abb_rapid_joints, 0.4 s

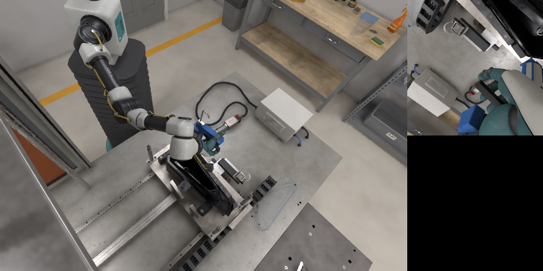R joints 57 46 60 74 -100 120, 598 -474 438, 64 77 -8, 0 -10 -99, 74, tips 17 17 126, 26 121 116, 4 91 125, -14 78 124, -28 86 109. Torso joints 465. Base. Camera 496 -915 1182, 4 51 -86, 99 12 11
MoveAbsJ [57.1,46.1,60.1,74.0,-99.7,120.2], vmax, fine, tool0;
g_MoveTo 74.2;
Set_thumb [16.5,17.0,126.2];
Set_index [26.1,121.1,116.0];
Set_middle [4.4,91.3,124.6];
Set_ring [-14.4,78.3,123.8];
Set_little [-28.2,86.2,109.3];
Set_torso [464.7];
Set_base [0.0,0.0,0.0];

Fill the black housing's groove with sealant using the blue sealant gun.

MoveAbsJ [57.5,45.9,59.3,73.6,-100.4,120.5], vmax, fine, tool0;
g_MoveTo 59.2;
Set_thumb [14.8,30.7,124.9];
Set_index [24.1,118.7,117.4];
Set_middle [4.5,91.8,124.9];
Set_ring [-13.5,67.6,122.6];
Set_little [-26.8,82.1,110.1];
Set_base [0.0,-0.1,0.0];
